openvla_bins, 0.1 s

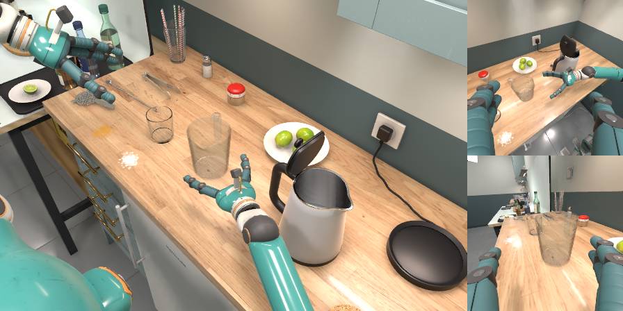R -39 38 991, -40 -50 76, 91 -29 30, 126, tips 0 -75 146, 12 74 146, -12 74 147. L -243 -160 796, 80 35 48, 13 69 -71, 126, tips 0 75 146, 12 -74 146, -12 -74 147. Camera 847, 0 -72 -69

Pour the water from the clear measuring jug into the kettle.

done
